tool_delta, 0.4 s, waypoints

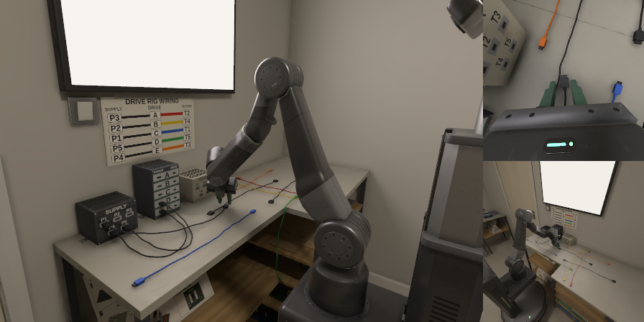R -59 424 1012, 9 87 49, 98 0 -18, 29. Base. Camera 459, 0 25 97, 100 -2 0

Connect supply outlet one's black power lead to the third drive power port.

R495506515500500500497 B500500500
